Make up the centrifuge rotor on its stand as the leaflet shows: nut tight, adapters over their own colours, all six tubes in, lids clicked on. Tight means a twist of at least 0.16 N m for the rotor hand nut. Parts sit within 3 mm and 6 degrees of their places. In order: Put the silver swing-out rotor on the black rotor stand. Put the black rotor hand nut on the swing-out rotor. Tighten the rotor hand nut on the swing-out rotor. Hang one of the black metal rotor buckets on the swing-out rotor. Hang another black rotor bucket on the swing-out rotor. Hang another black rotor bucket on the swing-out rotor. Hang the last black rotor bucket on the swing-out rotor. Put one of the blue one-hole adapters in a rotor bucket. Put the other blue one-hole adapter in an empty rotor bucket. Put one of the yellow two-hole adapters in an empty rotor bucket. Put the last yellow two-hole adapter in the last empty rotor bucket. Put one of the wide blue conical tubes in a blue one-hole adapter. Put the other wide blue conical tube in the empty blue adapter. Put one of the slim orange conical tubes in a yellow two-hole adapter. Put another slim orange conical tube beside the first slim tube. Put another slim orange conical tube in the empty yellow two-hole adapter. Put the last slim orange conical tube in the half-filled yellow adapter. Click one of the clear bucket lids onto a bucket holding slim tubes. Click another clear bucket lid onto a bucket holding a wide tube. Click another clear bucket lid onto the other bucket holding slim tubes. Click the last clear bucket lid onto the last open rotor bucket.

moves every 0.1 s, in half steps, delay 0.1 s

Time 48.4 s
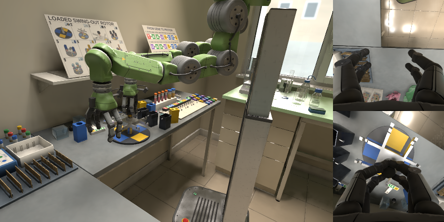C520 R459595499500600499466499406000t519494644i518506645m482514646r482485646e528517531 L451583414500600500583500445087t518552647i518449646m482449647r482551647e520529449

R502498505500620500500
R502498507500618500500
R502498507500618500500
R503498508500618500500
R503498508500618500500
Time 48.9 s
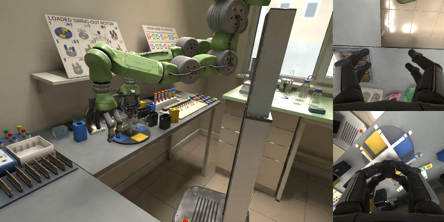C520 R459596498499600500401499487000t519494644i518506645m482514646r482485646e527511531 L451583414500600500583500445087t518552647i518449646m482449647r482551647e520529449

R505498508501618498500
R506498507501618498500
R508498507500618500500
R508498507500620500500
R509498506500618500500
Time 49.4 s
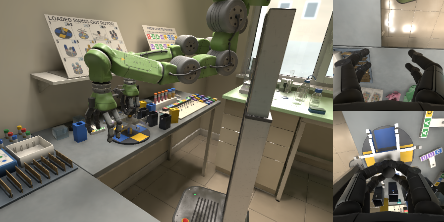C520 R458596499500600500443500582000t519494644i518506645m482514646r482485646e527510530 L451583414500600500583500445087t518552647i518449646m482449647r482551647e520529449

R509498506500618500500
R509498504500610500500
R509498504500570500500
R509498504500526500500
hold
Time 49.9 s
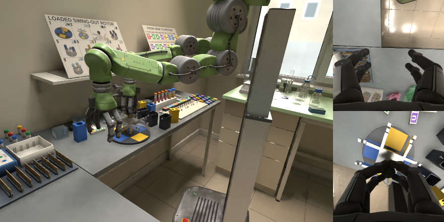C520 R458596499500600500523500597000t519494644i518506645m482514645r482485646e527510531 L451583414500600500583500445087t518552647i518449646m482449647r482551647e520529449

Re506548502
hold
hold
R506496502
hold
hold
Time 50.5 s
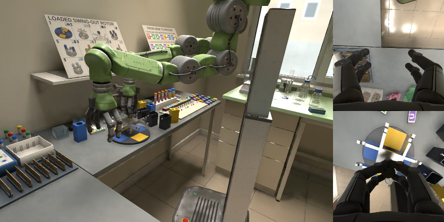C520 R458596499500600500524500597000t519494644i518506645m482514645r482485646e526510530 L451583414500600500583500445087t518552647i518449646m482449647r482551647e520529449

hold
R504498501
hold
hold
Rt499509495i500484491
Rt499508496
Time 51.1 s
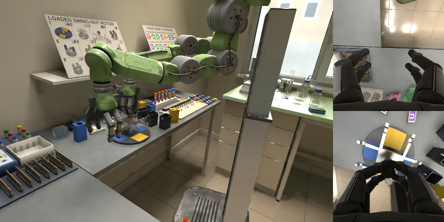C520 R458596499500600500524500597000t519494644i518506645m482514645r482485646e526510530 L451583414500600500583500445087t518552647i518449646m482449647r482551647e520529449

R506498502t499506497i500488493m500486494r500515494
R508498501t499496500i500500498m500495498r500506498e502506501
R510498502t499487501i500513501m500504500r500497500e502508501
Rt499485502i500516502m500507501r500494501e501506498
Rt499485502i500517502m500508501r500494500
Rt500493501i500512501r500495500
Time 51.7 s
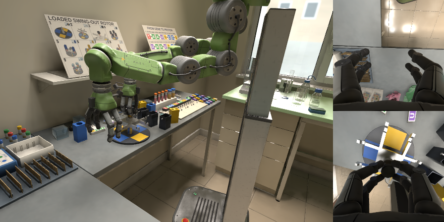C520 R459596499500600500524500597024t518479646i518519646m482520646r482480646e527512531 L451583414500600500583500445087t518552647i518449646m482449647r482551647e520529449

R504496501500500500500t500499500i500504500m500502500r500498500
R501498503t500502500i500499500
Ri500497500m500499500
Re500510500 Le496498499
R504498501500470500500
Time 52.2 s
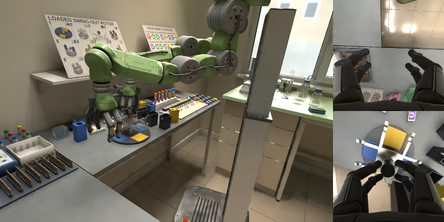C520 R459596499500600500524500597027t518478646i518522646m482521646r482478646e527512531 L451583414500600500583500445087t518552647i518449646m482449647r482551647e520528449

R506498502500424500500
R504496501500394500500
R504498501500384500500
R504498501500384500500
R504498501500384500500
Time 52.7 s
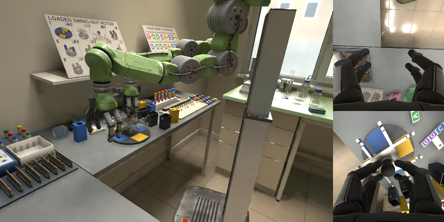C520 R459596499500600501438500579027t518479646i518521646m482521646r482478646e528516531 L451583414500600500583500445087t518552647i518449646m482449647r482551647e520528449

R504498501500382500500
R504498501500382500500
R504498501498384499500
R502498501498384499500
R504498501500384500500
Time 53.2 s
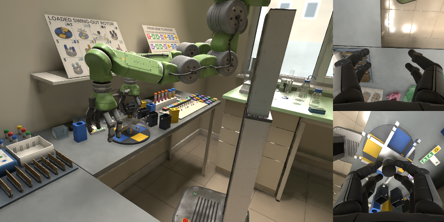C520 R459596499500600500402500482027t518479646i518521646m482521646r482478646e529520532 L451583414500600500583500445087t518552647i518449646m482449647r482551647e520528449

R504496501499382502500
R504498501500384500500
R503498503500384500500
R504498501500382500500
R504498501500384500500
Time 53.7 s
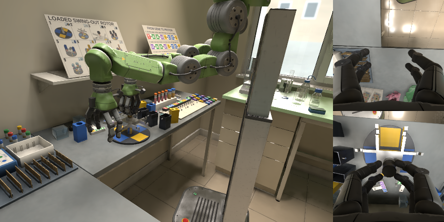C520 R459595499500600500471500404027t518479646i518521646m482521646r482478646e529523532 L451583414500600500583500445087t518552647i518449646m482449647r482551647e520528449

R502498501500384500500
R502496501500384500500
R504498501500384500500
R504498501500384500500
R504498501499382502500
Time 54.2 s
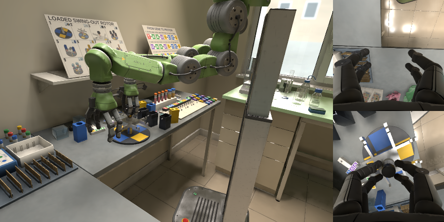C520 R459595499501600500571499430027t518479646i518521646m482521646r482478646e529525532 L451583414500600500583500445087t518552647i518449646m482449647r482551647e520528449

R504498501499382502500
R504498501500382500500
R504498501500384500500
R504498501500384500500
R504498501500384500500
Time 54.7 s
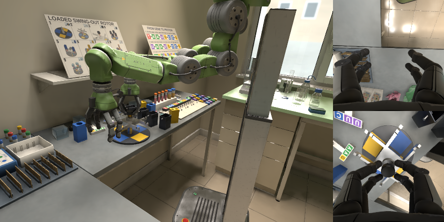C520 R459595499501600500595499530027t518479646i518521646m482521646r482478646e529527532 L451583414500600500583500445087t518552647i518449646m482449647r482551647e520528449

R504498501500414500500
R504498501499460502500
Re499514497
hold
R502496501500500500500
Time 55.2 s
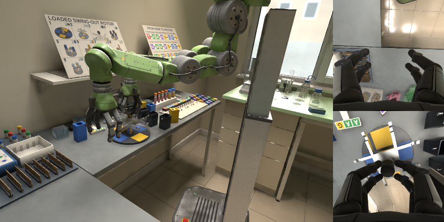C520 R459595499500600500576500565027t518479646i518521646m482521646r482478646e529529532 L451583414500600500583500445087t518552647i518449646m482449647r482551647e520528449

hold
hold
Rt500504500i500495500m500496500r500504500
hold
Rt500504500i500495500m500496500r500504500
Rt500504500i500495500m500496500r500504500
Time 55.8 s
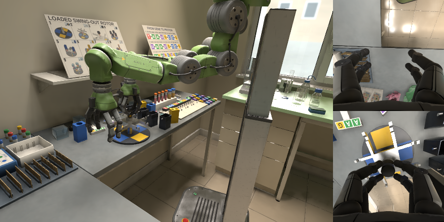C520 R459595499500600500576500565019t518482646i518518647m482518646r482481646e529529532 L451583414500600500583500445087t518552647i518449646m482449647r482551647e520528449

Rt500504500i500495500m500496500r500504500
Rt500504500i500495500m500496500r500504500
Rt500499500i500495500m500496500r500504500
Ri500500499m500495500r500499500
Rt500505498i500494497m500495498r500505498
Rt500511496i500488494m500489495r500512495
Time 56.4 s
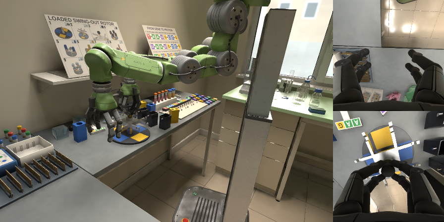C520 R459595499500600500576500565012t518484646i518512646m482513647r482484646e529529532 L451583414500600500583500445087t518552647i518449646m482449647r482551647e520528449

Rt500512496i500486494m500488494r500515494
Ri500487495
hold
Rr500512495
R503498503500530500500
R503498503500576500500
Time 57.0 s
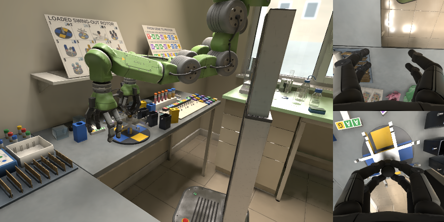C520 R459595499500600500581499558009t518486646i518511646m482512646r482486646e529529532 L451583414500600500583500445087t518552647i518449646m482449647r482551647e520528449

R503498503500606500500
R503498503500614500500t500510496i500486494m500486494r500514494
R503498503500616500500t500512495i500484493m500484493r500516493
R503498503500616500500t500513494i500482492m500482491r500518492
R503498503500616500500t500512495m500482492
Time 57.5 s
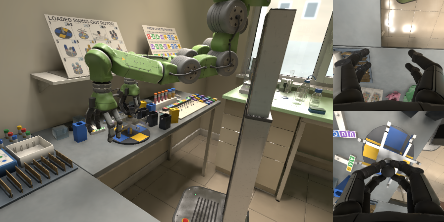C520 R459595499501600500592499460006t519489645i518510646m482512646r482487646e529526532 L451583414500600500583500445087t518552647i518449646m482449647r482551647e520528449

R503498503500616500500
R503496503500616500500
R502496505500616500500
R504498506500614500500e498494499
R504498506500616500500
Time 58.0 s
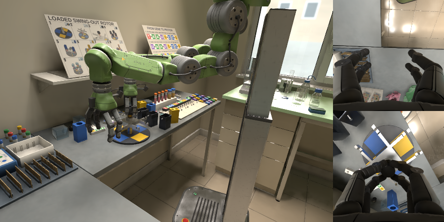C520 R459596499500600499509499400004t520490645i518510646m482512646r482487645e529524532 L451583414500600500583500445087t518552647i518449646m482449647r482551647e520528449

R505498504500616500500
R505498504500616500500
R505498504500616500500
R505498504500616500500
R507498505500616500500e496488499
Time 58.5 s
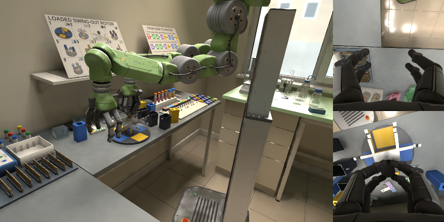C520 R459596499499600499416499445004t520490645i518510646m482512646r482488645e529521532 L451583414500600500583500445087t518552647i518449646m482449647r482551647e520529449

R507498505500614500500e494492498
R507498505501614498500e494488498
R507498505500616500500e494498498
R507498505500616500500e496498499
R507498503500616500500e494498498
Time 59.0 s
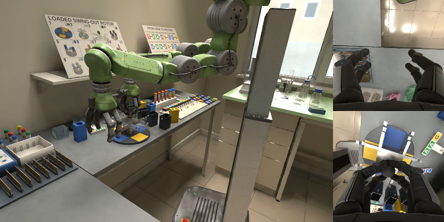C520 R459596499499600500412500547004t520490645i518511646m482512646r482488645e529520532 L451583414500600500583500445087t518552647i518449646m482449647r482551647e520528449

R506498502500616500500e494498498
R506498502500614500500
R506498502500616500500e494496498
R506498502500614500500
R506498502500586500500e496494499
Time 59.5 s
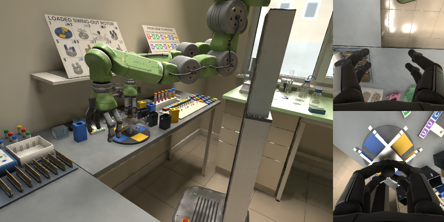C520 R459596499500600500500500600004t520490645i518510646m482511646r482488645e528519531 L451583414500600500583500445087t518552647i518449646m482449647r482551647e520529449

R506498502500540500500
hold
Rt499508496i500485493m500485493r500515493
Rt499509495i500483491m500483492r500517492
Rt499507497i500486494m500486494r500514494
Rt499500499i500497498m500496498r500505498
Rt499492501i500508500m500507500r500495500
Rt499490501i500511501m500510501r500492501
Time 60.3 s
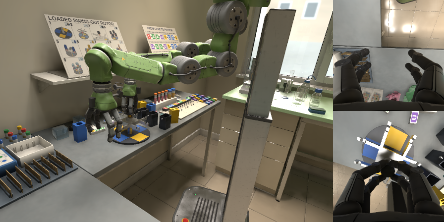C520 R459596499500600501517499598008t520487645i518511645m482512645r482486646e528519531 L451583414500600500583500445087t518552647i518449646m482449647r482551647e520529449

Rt499490501i500512501m500511501r500492501
Rt499492501i500508501m500507501r500493501
R502496501t499498501i500503501m500502501r500497501
Rt500501500r500499500
Rt500502500i500499500m500499500r500501500
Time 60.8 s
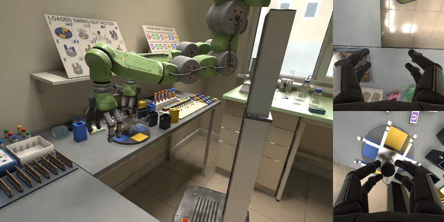C520 R459596499500600501517499599028t518478647i518522647m482522647r482478647e528518531 L451583414500600500583500445087t518552647i518449646m482449647r482551647e520529449

hold
R504498501500470500500
R504498501500424500500
R504498501500394500500
R504498501500384500500
R504498501500382500500
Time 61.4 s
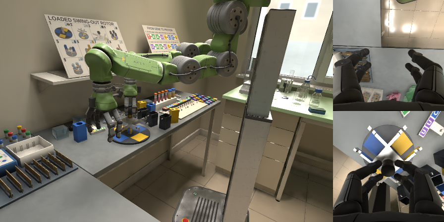C520 R459596499500600501460499592027t518478647i518521646m482521647r482478647e529521531 L451583414500600500583500445087t518552647i518449646m482449647r482551647e520529449

R504498501500384500500
R504500501500384500500
R504498501500384500500
R504498501500384500500
R504498501500382500500
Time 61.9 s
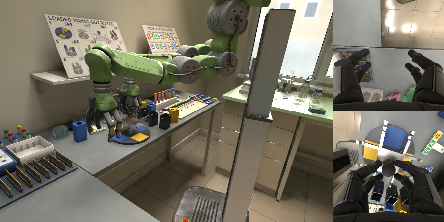C520 R459595499499600500400499507027t518478647i518521646m482521647r482478647e529524532 L451583414500600500583500445087t518552647i518449646m482449647r482551647e520529449

R504498501500382500500
R502498501500384500500
R502498501500384500500
R504498501500382500500
R504498501500382500500
